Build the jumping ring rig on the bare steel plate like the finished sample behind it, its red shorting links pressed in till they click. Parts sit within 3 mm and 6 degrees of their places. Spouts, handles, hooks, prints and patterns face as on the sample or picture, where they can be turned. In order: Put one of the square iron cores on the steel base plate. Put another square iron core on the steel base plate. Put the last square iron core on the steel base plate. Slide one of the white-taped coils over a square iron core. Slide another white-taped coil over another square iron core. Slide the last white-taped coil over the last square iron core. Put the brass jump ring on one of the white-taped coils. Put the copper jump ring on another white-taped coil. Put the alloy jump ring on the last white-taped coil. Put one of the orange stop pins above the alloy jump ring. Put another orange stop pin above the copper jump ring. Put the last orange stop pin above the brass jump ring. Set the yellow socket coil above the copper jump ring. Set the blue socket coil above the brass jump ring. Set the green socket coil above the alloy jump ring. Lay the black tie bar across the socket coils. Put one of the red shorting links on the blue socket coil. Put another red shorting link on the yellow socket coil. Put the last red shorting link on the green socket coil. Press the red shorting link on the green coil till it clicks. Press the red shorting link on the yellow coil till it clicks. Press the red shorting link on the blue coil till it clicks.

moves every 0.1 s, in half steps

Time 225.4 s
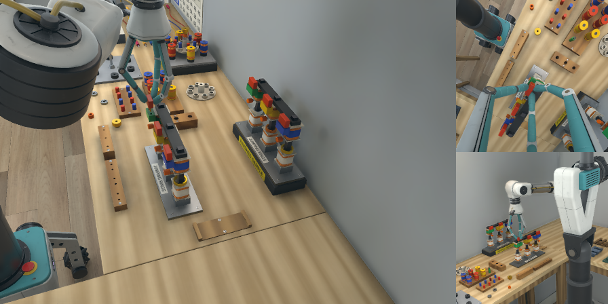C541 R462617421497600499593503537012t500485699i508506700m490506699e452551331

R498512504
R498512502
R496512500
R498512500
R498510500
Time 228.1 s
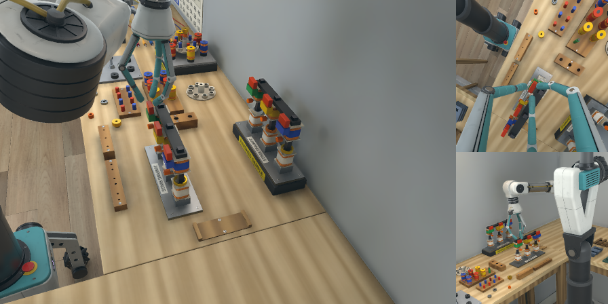C541 R461616420489599495592512536024t500482700i516509700m484509699e452551333

hold
hold
hold
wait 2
Rt500505501i499500501m501499501
Rt500525502i493499505m505497506
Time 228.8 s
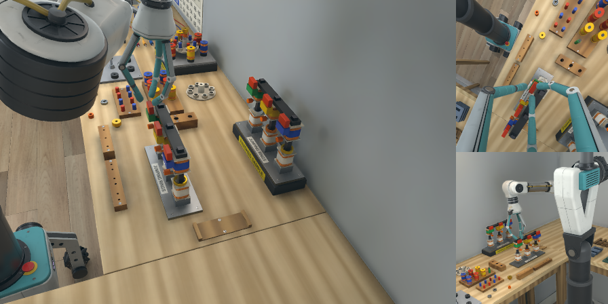C541 R461616420488599495592513536023t500483700i516509700m484509700e453551334

Rt500557496i488498510m511493511
Rt500579479i490500511m513492510
Rt500565472i485497505m512492505
Rt500534479i489497501
hold
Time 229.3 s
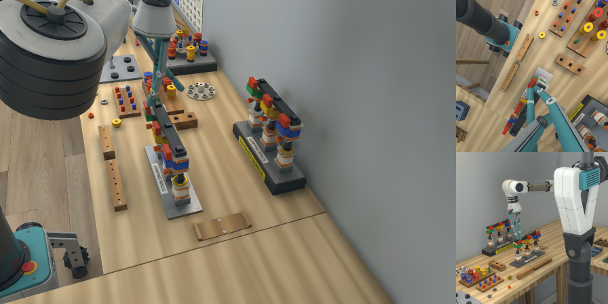C541 R461615420488599495592513536047t500575676i500508713m495499713e453551334

Rt500498502i497498499m504501499
Rt500486510i493493490m508499490
Rt500456522i506497467m499505466
Rt500440520i512500444m490511444
Rt500446511i518503447m487513450
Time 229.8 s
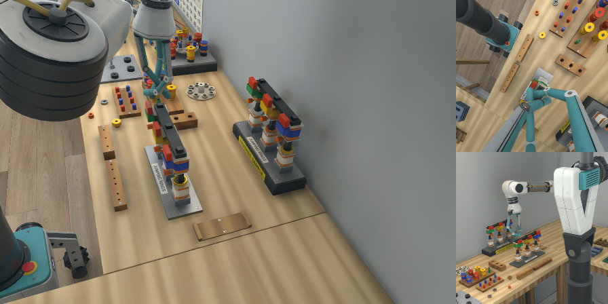C541 R461616420488599495592513536017t500534696i501505679m501495673e453551334

Rm488511478
Rt500477506m498505492
Rt500494501i502501497m496503496
hold
R498504502
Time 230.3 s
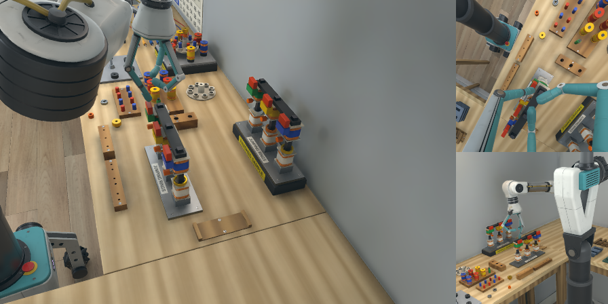C541 R461616420488599495592513536008t500501700i513508646m487507647e453551334

R498516502
R498524502
R498522500
R496518500
R496524500
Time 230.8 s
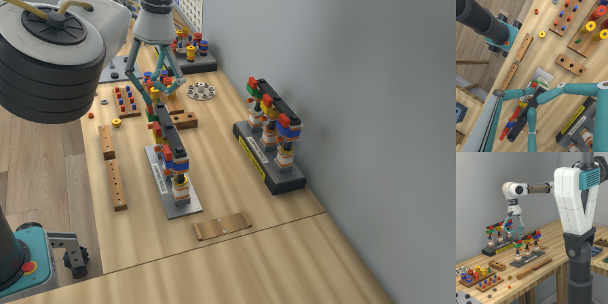C541 R461619420488599495592513536009t500501699i513508646m487508646e452552334

R498528500
R498532500t500498502
R498534498
R498536498
R500536498
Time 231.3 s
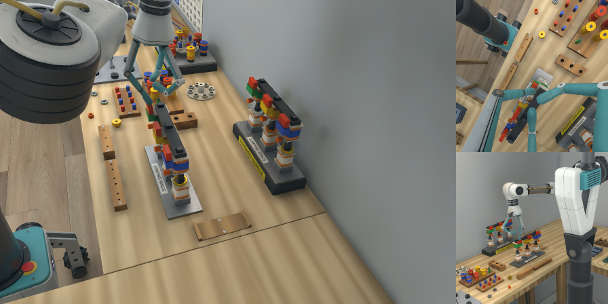C541 R461619421489599496592512536010t500502697i513508646m487508646e452553334

Rt500498503
hold
hold
R502520498t500497504
R502504498
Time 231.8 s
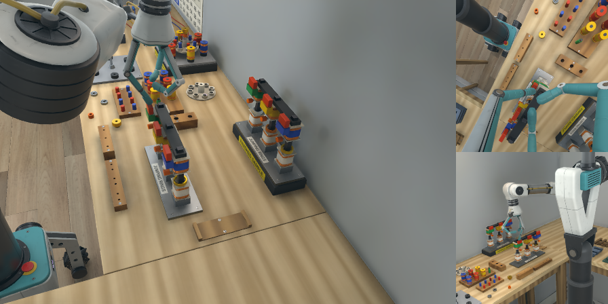C541 R461619420488599496592512536010t500503698i513508646m487508646e452553334

R504486500t500496505
R502472496t500495504
R508468472
R514470444t500500499
R522484418t500502498
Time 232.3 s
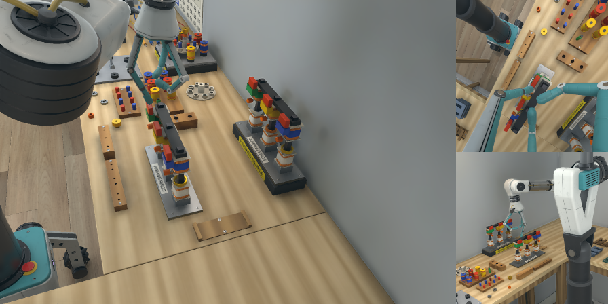C541 R463615415488599495592513536009t500498702i513508646m487508646e452550331

R528496410t500502498
R524502424
R518502444
R508500472
R502498488
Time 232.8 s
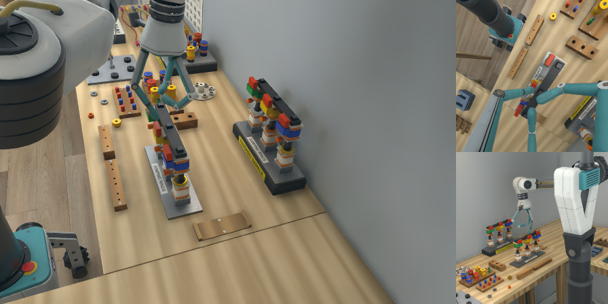C541 R468615402488599495592513536008t500500700i513508646m487508646e448547318

hold
hold
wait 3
R496506500
R496522500
R494532498
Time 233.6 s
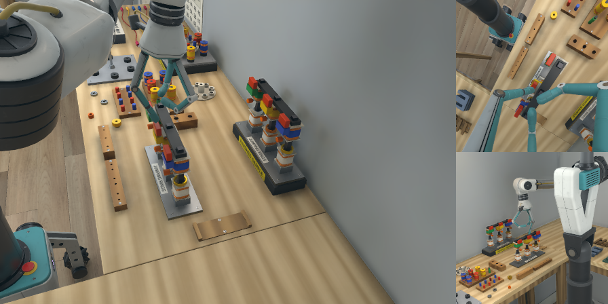C541 R468617401488599495592513536008t500500700i513508646m487508646e448547318

R496530500
R496520500500502500500
R498522500
R498528500
R500530500
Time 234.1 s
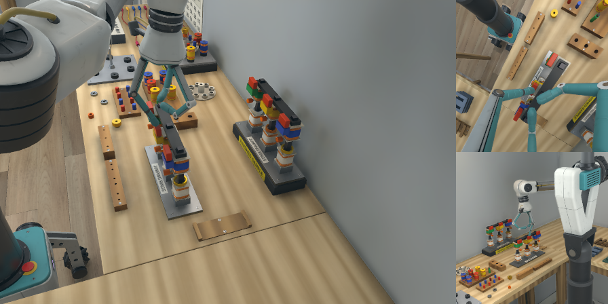C541 R467619401488599495593513535009t500500699i513508646m487508646e447549318

R498532500
R500534500
R500536500t500500502
hold
hold
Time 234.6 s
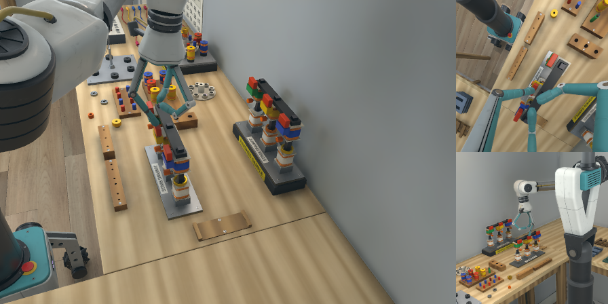C541 R467619401488599495593513535009t500501698i513508646m487508646e447549318

R500520498
R502502500t500500503
R502484500
R504470498t500498503
R510466474
